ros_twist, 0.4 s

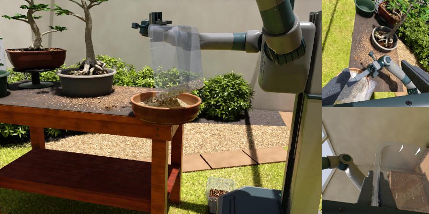R 530 203 1206, -58 81 6, -7 2 -100, 12. L 534 167 1465, 61 -29 -74, 10 -89 44, 128. Camera 276 1392 1203, 22 -94 -27, -97 -23 2

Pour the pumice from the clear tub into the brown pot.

right_twist: {linear: {x: 0.083, y: -0.030, z: -0.012}, angular: {x: 0.11, y: 0.28, z: 0.01}}
right_gripper: {position: 0.000}
left_twist: {linear: {x: 0.000, y: 0.000, z: 0.000}, angular: {x: 0.00, y: 0.00, z: 0.00}}
left_gripper: {position: 0.128}
